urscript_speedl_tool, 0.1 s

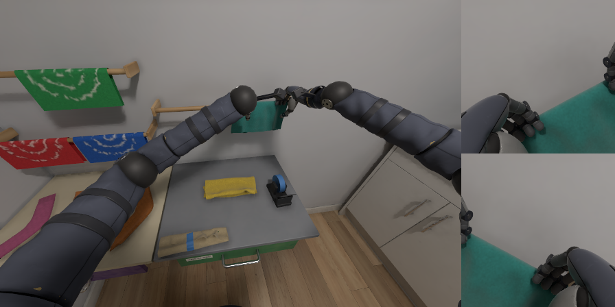R 201 249 596, -29 84 45, -13 -50 86, 46, tips 15 16 125, 21 77 125, 4 78 125, -12 78 122, -27 80 109. L 62 249 575, 15 84 52, 12 50 -86, 46, tips 15 -16 125, 21 -77 125, 3 -77 125, -13 -77 122, -28 -79 110. Base. Head 0 39. Camera 1408, 0 63 78, 100 0 0

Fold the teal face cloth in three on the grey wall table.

speedl(in_tool([0.002, 0.022, -0.012, 0.00, 0.00, 0.00]), a=5) # right
rq_move(128) # right
set_thumb([0.000, 0.000, 0.000]) # right
set_index([0.000, 0.000, 0.000]) # right
set_middle([0.000, 0.000, 0.000]) # right
set_ring([0.000, 0.000, 0.000]) # right
set_little([0.000, 0.000, 0.000]) # right
speedl(in_tool([0.005, -0.018, -0.012, 0.00, 0.00, 0.00]), a=5) # left
rq_move(131) # left
set_thumb([0.000, 0.000, 0.000]) # left
set_index([0.000, 0.000, 0.000]) # left
set_middle([0.000, 0.000, 0.000]) # left
set_ring([0.000, 0.000, 0.000]) # left
set_little([0.000, 0.000, 0.000]) # left
set_base([0.000, 0.000, 0.00])
set_head([0.00, 0.00])
